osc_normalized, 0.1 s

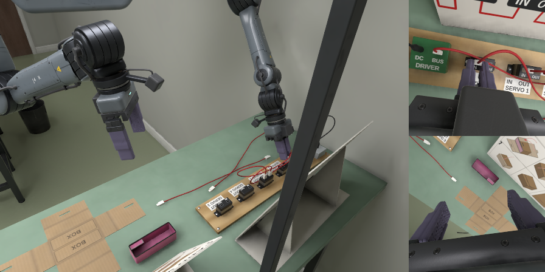R 375 78 338, 10 14 -99, 95 -32 5, 94. L 257 585 76, 48 18 -86, 36 -93 0, 11. Base. Camera 878 81 708, -76 25 -60, 29 96 2

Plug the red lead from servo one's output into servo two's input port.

[0.000, 0.000, 0.000, 0.000, 0.000, 0.000, -1.00, 0.000, 0.000, 0.000, 0.000, 0.000, 0.000, 1.00, 0.000, 0.000, 0.000]
